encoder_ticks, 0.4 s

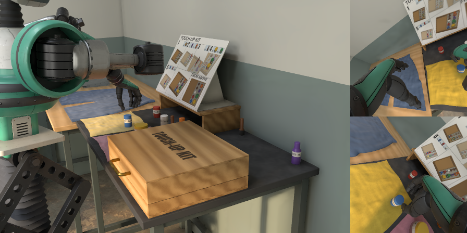R joints 88 11 -98 92 45 -75 86, 503 91 97, 1 0 -100, 100 8 1, 36, tips 15 22 124, 21 73 125, 4 74 125, -12 74 122, -27 76 109. L joints 88 77 -67 120 -107 78 -138, 479 287 283, 0 0 -100, -100 1 0, 96, tips 15 12 123, 21 -106 124, 4 -106 125, -13 -107 122, -28 -104 102. Torso joints 285. Base. Camera -412 -1020 509, 70 64 -31, 66 -75 -3
3048,2174,931,3094,2560,1196,3022,36,15,22,124,21,73,125,4,74,125,-12,74,122,-27,76,109,3053,2925,1289,3414,826,2933,483,96,15,12,123,21,-106,124,4,-106,125,-13,-107,122,-28,-104,102,285,0,0,2048

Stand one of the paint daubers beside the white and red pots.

3087,2269,959,3191,2585,1146,3087,38,15,20,125,21,73,126,4,73,125,-12,74,122,-27,76,109,3054,2924,1289,3414,826,2934,483,96,15,12,123,21,-106,124,4,-106,125,-13,-107,122,-28,-104,102,285,0,0,2048
